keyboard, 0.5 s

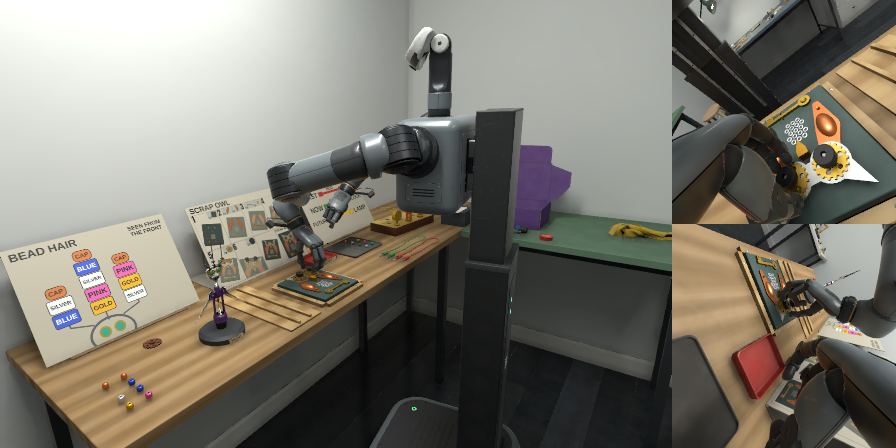R -32 460 1585, -39 90 20, -41 3 -91, 29, tips 17 15 108, 27 77 109, 6 44 74, -13 40 67. L -110 524 1313, -1 100 0, -84 -1 54, 34, tips 17 -22 123, 26 -72 125, 6 -72 125, -13 -40 66. Base. Camera 1378, -1 28 96, 100 4 0

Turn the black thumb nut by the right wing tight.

R> x1 L> d1 s2 q58
